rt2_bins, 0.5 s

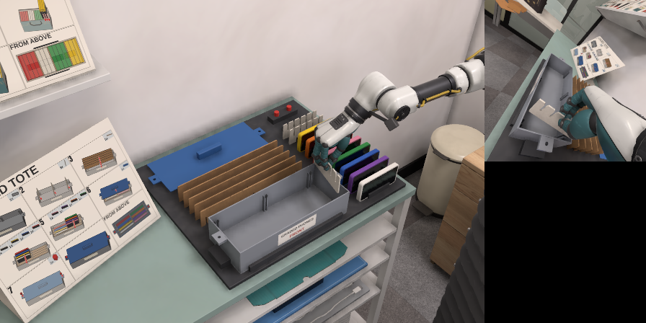R 412 -366 149, 11 3 -99, 93 34 11, 0, tips 15 42 123, 23 53 125, 6 53 125, -10 42 56, -22 42 51. Base. Camera 692 678 1106, -4 -74 -67, -100 7 -1

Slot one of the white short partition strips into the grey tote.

0 127 128 116 129 126 147 255 127 127 128 128 128 128 128 128 128 127 129 128 128 128 128 128 128 128
